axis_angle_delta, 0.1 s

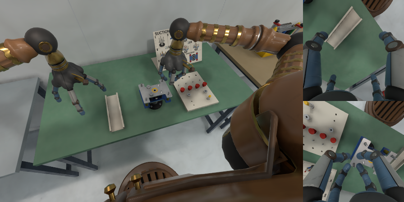R 556 -317 213, 1 0 -100, 40 92 1, 33, tips 0 -26 178, 27 0 179, 0 26 178, -26 0 178. L 593 167 244, 0 0 -100, -100 6 0, 195, tips 0 110 179, 110 0 179, 0 -110 179, -109 0 179. Camera 103 -26 767, 52 -20 -83, -35 -94 0

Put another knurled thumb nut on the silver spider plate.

right position: -0.8 -2.7 -1.2; rotation: -0.01 0.01 1.00 20.1; gripper: 3.3; thumb: 0.0 0.1 0.0; index: 0.0 0.0 0.0; middle: 0.0 0.0 0.0; ring: 0.0 0.0 0.0
left thumb: 0.0 -0.1 0.0; index: -0.1 0.0 0.0; middle: 0.0 0.1 0.0; ring: 0.0 0.0 0.0
